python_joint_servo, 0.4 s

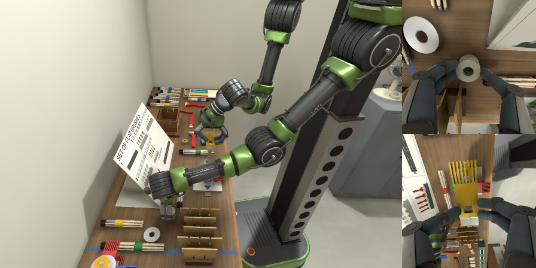R joints -44 5 119 -33 -98 -136, 422 24 235, 0 0 -100, -98 21 0, 25, tips 0 -21 129, 12 21 131, -12 21 131. L joints 3 31 49 37 -94 69, 617 181 41, 0 0 -100, -28 -96 0, 38, tips 0 28 145, 12 -27 147, -12 -27 146. Torso joints 723. Base. Camera 640 737 808, -19 -79 -59, -98 21 4
right.servo_j([-0.764, 0.091, 2.085, -0.568, -1.712, -2.380])
right.gripper.move(0.025)
right.move_thumb(0.000, -0.021, 0.129)
right.move_index(0.012, 0.021, 0.131)
right.move_middle(-0.012, 0.021, 0.131)
left.servo_j([0.048, 0.536, 0.861, 0.653, -1.640, 1.206])
left.gripper.move(0.038)
left.move_thumb(0.000, 0.028, 0.145)
left.move_index(0.012, -0.027, 0.147)
left.move_middle(-0.012, -0.027, 0.146)
torso.move(0.723)
base.move(0.000, 0.000, 0.000)

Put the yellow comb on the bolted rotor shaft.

right.servo_j([-0.764, 0.060, 2.042, -0.564, -1.649, -2.338])
right.gripper.move(0.010)
right.move_thumb(0.000, -0.010, 0.123)
right.move_index(0.012, 0.012, 0.127)
right.move_middle(-0.012, 0.012, 0.127)
left.gripper.move(0.023)
left.move_thumb(0.000, 0.017, 0.142)
left.move_index(0.012, -0.018, 0.145)
left.move_middle(-0.012, -0.018, 0.144)
